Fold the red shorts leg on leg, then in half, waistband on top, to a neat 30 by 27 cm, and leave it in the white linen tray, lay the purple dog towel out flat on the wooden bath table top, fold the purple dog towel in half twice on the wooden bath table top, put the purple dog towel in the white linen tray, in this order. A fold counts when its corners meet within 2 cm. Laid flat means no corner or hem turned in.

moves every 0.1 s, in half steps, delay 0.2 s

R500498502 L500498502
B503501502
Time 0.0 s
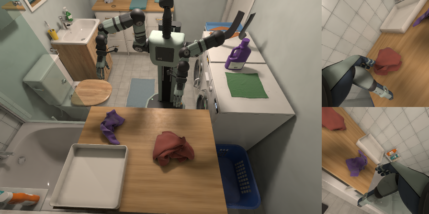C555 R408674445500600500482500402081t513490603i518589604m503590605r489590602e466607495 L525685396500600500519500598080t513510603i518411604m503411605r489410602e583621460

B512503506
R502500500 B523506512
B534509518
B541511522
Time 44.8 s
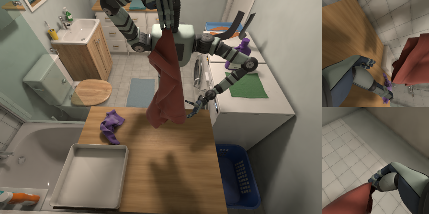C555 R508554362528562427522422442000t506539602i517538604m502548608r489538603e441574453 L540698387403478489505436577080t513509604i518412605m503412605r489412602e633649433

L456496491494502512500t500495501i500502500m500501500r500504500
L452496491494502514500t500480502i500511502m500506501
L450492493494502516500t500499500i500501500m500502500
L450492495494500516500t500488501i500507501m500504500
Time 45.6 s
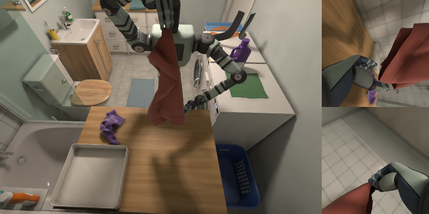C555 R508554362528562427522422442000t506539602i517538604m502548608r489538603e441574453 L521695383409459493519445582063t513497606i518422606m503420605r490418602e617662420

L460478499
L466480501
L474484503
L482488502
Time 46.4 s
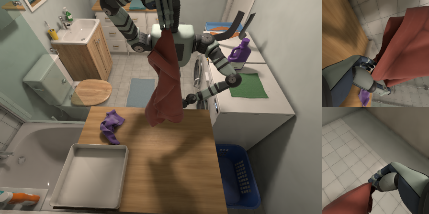C555 R508554362528562427522422442000t506539602i517538604m502548608r489538603e441574453 L508689382410458493519445582070t513502605i518420605m503419605r490418602e610661415

hold
hold
L502500504
hold
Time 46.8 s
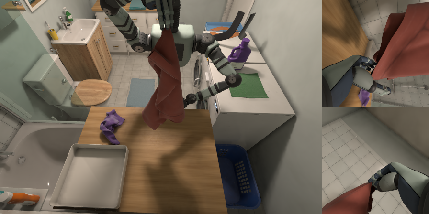C555 R508554362528562427522422442000t506539602i517538604m502548608r489538603e441574453 L508689382410458493519446582070t513502605i518420605m503419605r490418602e610661415

hold
hold
hold
hold
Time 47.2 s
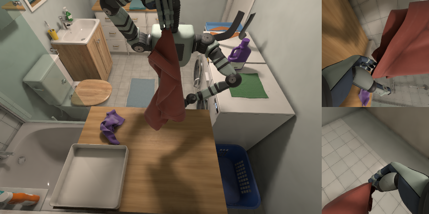C555 R508554362528562427522422442000t506539602i517538604m502548608r489538603e441574453 L509690382409458493519446582070t513502605i518420605m503419605r490418602e610661416

hold
hold
hold
hold
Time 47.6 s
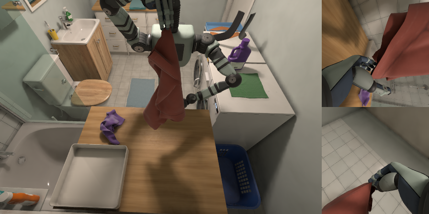C555 R508554362528562427522422442000t506539602i517538604m502548608r489538603e441574453 L509690382409458493519445582070t513502605i518420605m503419605r490418602e610661416

hold
hold
hold
hold
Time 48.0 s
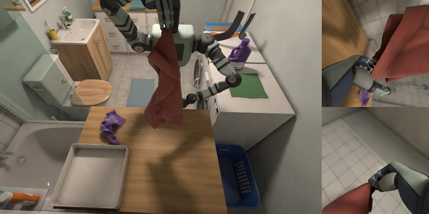C555 R508554362528562427522422442000t506539602i517538604m502548608r489538603e441574453 L509690382409458493519445582070t513502605i518420605m503419605r490418602e610661416

hold
hold
hold
hold
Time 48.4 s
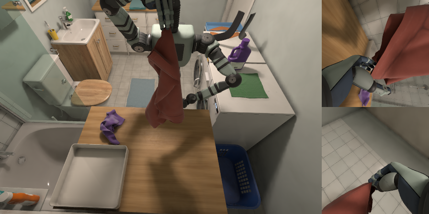C555 R508554362528562427522422442000t506539602i517538604m502548608r489538603e441574453 L509690382409458493519446582070t513502605i518420605m503419605r490418602e610661416

hold
hold
hold
hold
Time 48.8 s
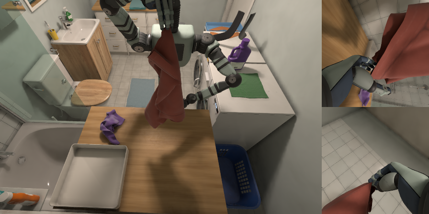C555 R508554362528562427522422442000t506539602i517538604m502548608r489538603e441574453 L509690382409458493519445582070t513502605i518420605m503419605r490418602e610661416

hold
hold
hold
hold
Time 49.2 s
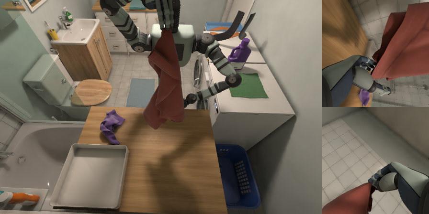C555 R508554362528562427522422442000t506539602i517538604m502548608r489538603e441574453 L509690382409458493519446582070t513502605i518420605m503419605r490418602e610661416

hold
hold
hold
hold
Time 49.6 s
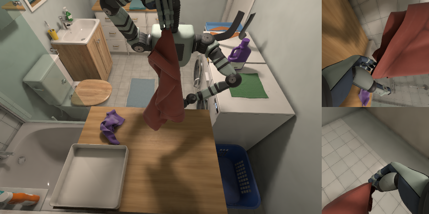C555 R508554362528562427522422442000t506539602i517538604m502548608r489538603e441574453 L509690382409458493519446582070t513502605i518420605m503419605r490418602e610661416

hold
hold
hold
hold
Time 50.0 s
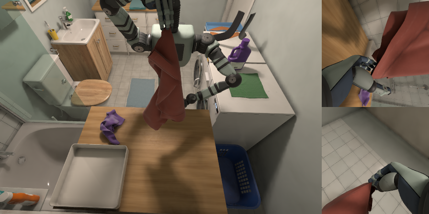C555 R508554362528562427522422442000t506539602i517538604m502548608r489538603e441574453 L509690382409458493519446582070t513502605i518420605m503419605r490418602e610661416

hold
hold
hold
hold
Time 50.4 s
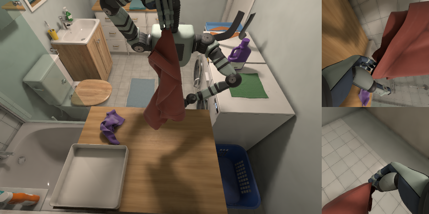C555 R508554362528562427522422442000t506539602i517538604m502548608r489538603e441574453 L509690382409458493519446582070t513502605i518420605m503419605r490418602e610661416

hold
hold
hold
hold
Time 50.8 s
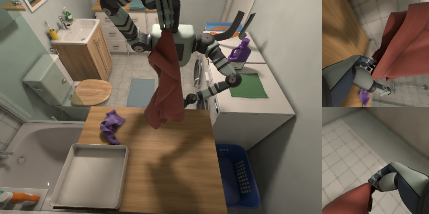C555 R508554362528562427522422442000t506539602i517538604m502548608r489538603e441574453 L509690382409458493519446582070t513502605i518420605m503419605r490418602e610661416

hold
hold
hold
hold
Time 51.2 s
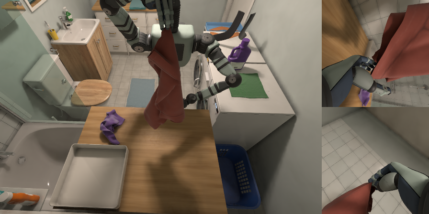C555 R508554362528562427522422442000t506539602i517538604m502548608r489538603e441574453 L509690382409458493519446582070t513502605i518420605m503419605r490418602e610661416

hold
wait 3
L502502500t500502500i500498500m500498500r500499500
L504506498t500506500i500494500m500495500r500495500
L506508496t500508499i500492499m500492500r500493500
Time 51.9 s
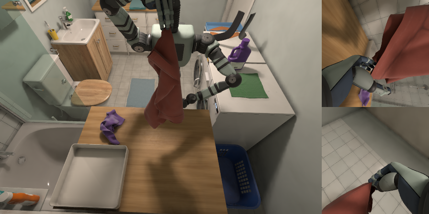C555 R508554362528562427522422442000t506539602i517538604m502548608r489538603e441574453 L509690382410458493519446582070t513502605i518419605m503419605r490418602e610661416

L506508494r500494500
L504506492t500504499r500496500
L500504494
L494502494
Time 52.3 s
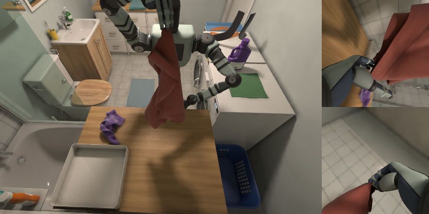C555 R508554362528562427522422442000t506539602i517538604m502548608r489538603e441574453 L510692381409458493519446582080t512509604i518412605m503411606r489411602e610662416

L490500494
L490500496
L490500498
L494498500
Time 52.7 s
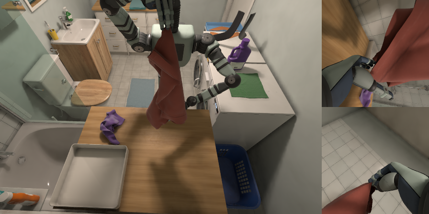C555 R508554362528562427522422442000t506539602i517538604m502548608r489538603e441574453 L509692379410458493519446582080t513511603i518413605m503411606r489410602e609662415

hold
hold
hold
hold
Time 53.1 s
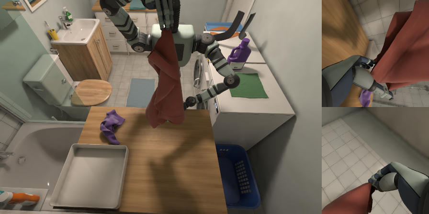C555 R508554362528562427522422442000t506539602i517538604m502548608r489538603e441574453 L508692378409458493519446582080t513511603i518413605m503411606r489410602e608662415

hold
hold
hold
hold
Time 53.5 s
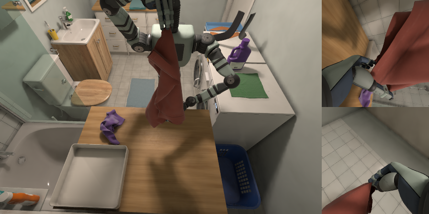C555 R508554362528562427522422442000t506539602i517538604m502548608r489538603e441574453 L508692378409458493519446582080t513511603i518413605m503411606r489410602e608662415

hold
hold
hold
hold
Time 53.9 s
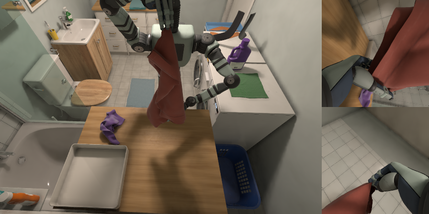C555 R508554362528562427522422442000t506539602i517538604m502548608r489538603e441574453 L508692378409458493519446582080t513511603i518413605m503411606r489410602e608662415

hold
hold
hold
hold
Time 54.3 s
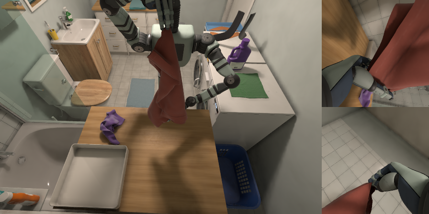C555 R508554362528562427522422442000t506539602i517538604m502548608r489538603e441574453 L508692378409458493519446582080t513511603i518413605m503411606r489410602e608662415

hold
hold
hold
hold
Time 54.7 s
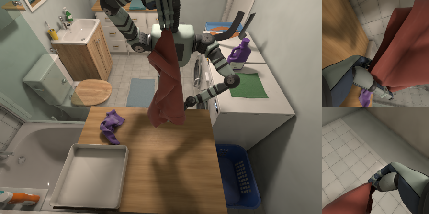C555 R508554362528562427522422442000t506539602i517538604m502548608r489538603e441574453 L508692378409458493519446582080t513511603i518413605m503411606r489410602e608662415

hold
hold
hold
hold
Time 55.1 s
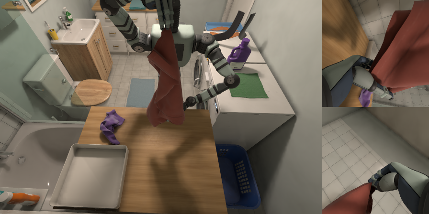C555 R508554362528562427522422442000t506539602i517538604m502548608r489538603e441574453 L508692378409458493519446582080t513511603i518413605m503411606r489410602e608662415

hold
hold
hold
hold
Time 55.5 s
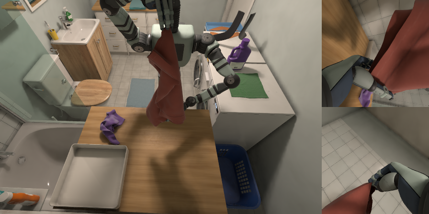C555 R508554362528562427522422442000t506539602i517538604m502548608r489538603e441574453 L508692378409458493519446582080t513511603i518413605m503411606r489410602e608662415

hold
hold
hold
hold
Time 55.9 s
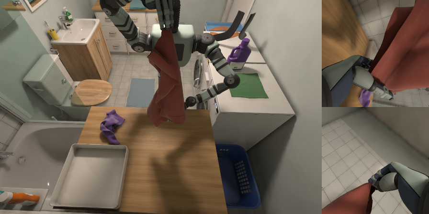C555 R508554362528562427522422442000t506539602i517538604m502548608r489538603e441574453 L508692378409458493519446582080t513511603i518413605m503411606r489410602e608662415

hold
hold
hold
hold
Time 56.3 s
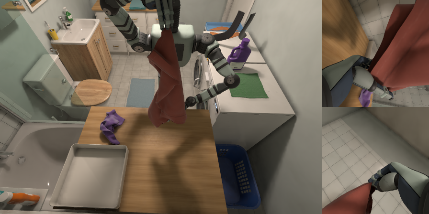C555 R508554362528562427522422442000t506539602i517538604m502548608r489538603e441574453 L508692378409458493519446582080t513511603i518413605m503411606r489410602e608662415

Lt500499500i500501500m500501499r500501500
Lt500496502i500504501m500504500r500505500
Li500504500m500505500
Lt500493501m500506500r500505500
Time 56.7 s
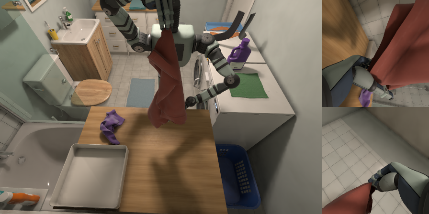C555 R508554362528562427522422442000t506539602i517538604m502548608r489538603e441574453 L508692378409458493519446582080t513510603i518413605m503411605r489410602e608662415

Lm500505500r500505500
Lt500495500i500497498m500505500r500505500
Lt500496500i500495498m500505500r500505500
Lt500496500i500492498m500505500r500505500
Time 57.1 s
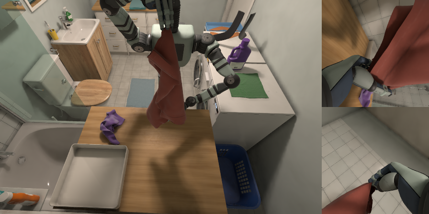C555 R508554362528562427522422442000t506539602i517538604m502548608r489538603e441574453 L508692378409458493519446582071t513503605i517421607m503418605r490418602e608662415

Lt500496500m500505500r500505500
Lt500496500m500505500r500505500
Lt500496500m500505500r500505500
Lt500496500m500505500r500505500
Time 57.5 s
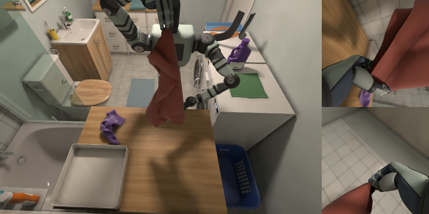C555 R508554362528562427522422442000t506539602i517538604m502548608r489538603e441574453 L508692378409458493519446582066t513498605i517414605m504424605r490424602e608662415

Lt500496500m500505500r500505500
Lt500496500m500505500r500505500
Lt500496500m500505500r500505500
Lt500496500m500505500r500505500
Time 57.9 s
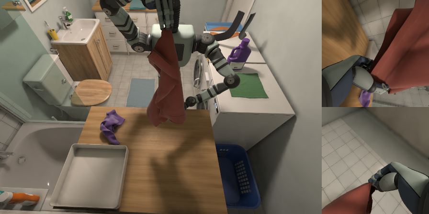C555 R508554362528562427522422442000t506539602i517538604m502548608r489538603e441574453 L508692378409458493519446582059t513494605i517413605m504430605r490430602e608662415

Lt500496500m500505500r500505500
Lt500496500m500505500r500505500
Lt500496500m500505500r500505500
Lm500505500r500505500
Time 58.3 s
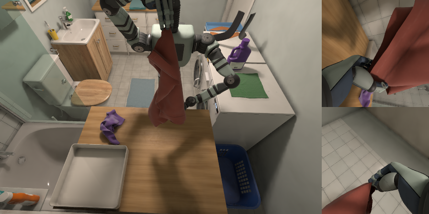C555 R508554362528562427522422442000t506539602i517538604m502548608r489538603e441574453 L508692378409458493519446582052t513489605i517413605m504436605r490436602e608662415

Lt500497500m500505500r500505500
Lt500497500m500505500r500505500
Lt500496500m500505500r500505500
Lt500496500m500505500r500505500
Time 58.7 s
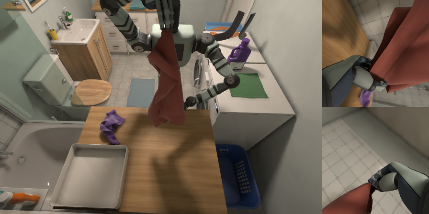C555 R508554362528562427522422442000t506539602i517538604m502548608r489538603e441574453 L508692378409458493519446582045t513486605i517413605m504442605r490442602e608662415

Lt500496500m500505500r500505500
Lt500496500m500505500r500505500
Lt500496500m500505500r500505500
Lt500496500m500505500r500505500
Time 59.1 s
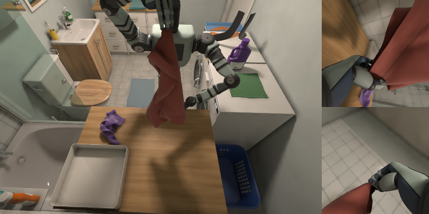C555 R508554362528562427522422442000t506539602i517538604m502548608r489538603e441574453 L508692378409458493519446582038t513482605i517413605m504448605r490448602e608662415

Lt500495500m500505500r500505500
Lt500495500m500505500r500505500
Lt500496500m500505500r500506500
Lt499495500m500506500r500506500
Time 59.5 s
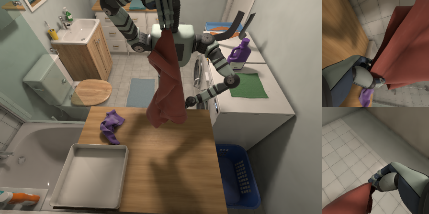C555 R508554362528562427522422442000t506539602i517538604m502548608r489538603e441574453 L508692378409458493519446582030t513477605i517413605m504454606r490454602e608662415

Lt499495500m500506500r500506500
Lt500495499
Lt500494499
Lt500494499m500502499
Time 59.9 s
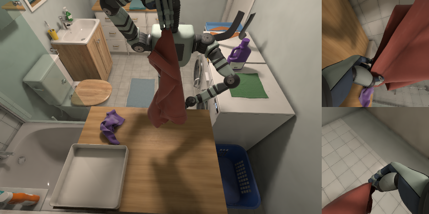C555 R508554362528562427522422442000t506539602i517538604m502548608r489538603e441574453 L508692378409458493519446582023t513472605i517413605m504460606r489461603e608662415

hold
Lt500494500
Lt500494499
Lt499493499
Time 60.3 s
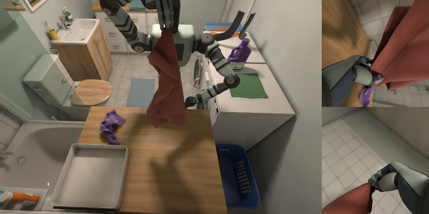C555 R508554362528562427522422442000t506539602i517538604m502548608r489538603e441574453 L508692378409458493519446582021t513470605i517413605m503460607r490462603e608662415

Lt499492499
Lt500492498i500502501m500505498r499492500
Lt502475489i500514503m501510494r500482500
Lt505462476i500525503m502515491
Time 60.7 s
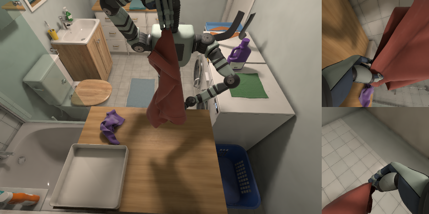C555 R508554362528562427522422442000t506539602i517538604m502548608r489538603e441574453 L508692378409458493519446582018t513467606i517413605m503458607r489461603e608662415

Lt505460470i499528501m502517489
Lt502473478
L500500502t499485487m501508495
Lm501505497
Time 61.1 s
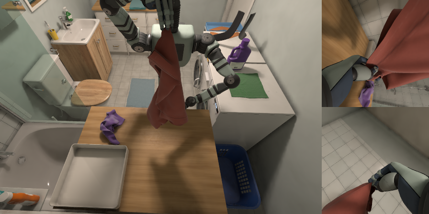C555 R508555362528562427522422442000t506539602i517538604m502548608r489538603e441574453 L508692378410458493519446582000t519443595i517431608m504470601r490445603e608662414

hold
hold
hold
hold
